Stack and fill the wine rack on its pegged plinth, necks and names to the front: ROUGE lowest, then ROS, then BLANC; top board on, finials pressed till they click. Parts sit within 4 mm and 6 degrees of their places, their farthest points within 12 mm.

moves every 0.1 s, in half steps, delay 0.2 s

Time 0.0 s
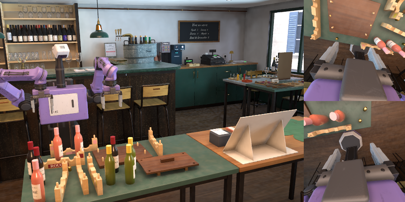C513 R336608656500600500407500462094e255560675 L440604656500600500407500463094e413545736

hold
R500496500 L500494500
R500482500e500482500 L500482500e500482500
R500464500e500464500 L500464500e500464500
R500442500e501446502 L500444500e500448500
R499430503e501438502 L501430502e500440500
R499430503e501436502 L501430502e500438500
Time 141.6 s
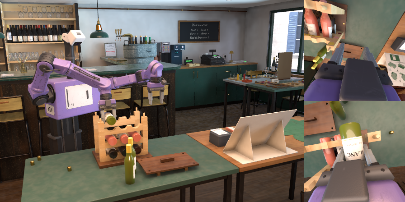C513 R439623632514593465406500465054e360534627 L507602665500600500594500535061e485570742

R498536501
R498526501
R498518501
hold
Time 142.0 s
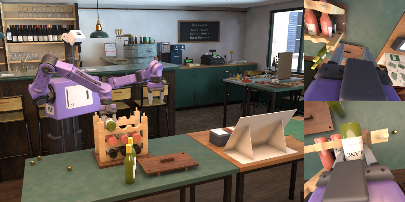C513 R439630632514593465407500464054e363536627 L507602665500600500594500535061e485570742

hold
R499498503
hold
hold
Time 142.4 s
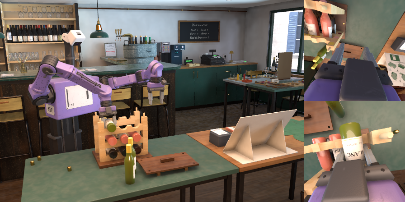C513 R439632632514593465407500465054e363537627 L507602665500600500594500535061e485570742

hold
R500500500500500500510
R500500500500500500506
R498500501
hold
R498498501
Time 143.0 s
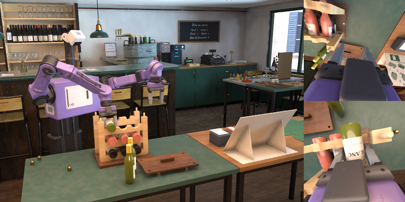C513 R439631632514593465407501465060e363537627 L507602665500600500594500535061e485570742

R499484503
R498466505
R497432511502506495500
R496402513503512489500
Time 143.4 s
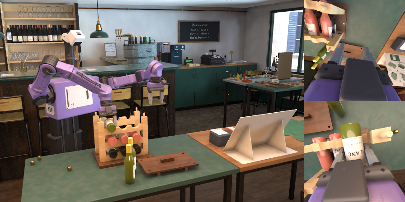C513 R439630632514593465407500464060e363536627 L507602665500600500594500535061e485570742

R499384503507526478500
R503382485511540469500
R513404451518556457500e431482480
R520430417523566450500e433498462
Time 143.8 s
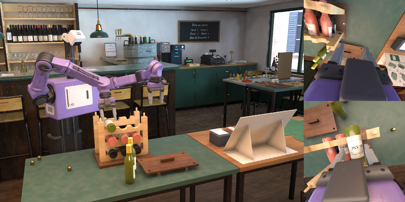C513 R438615633518592466404509474060e355532627 L507602665500600500594500535061e485570742

R527460387530572444500e438516446
R532480366533572442500
R534492356538572442500
R535496351539572441500
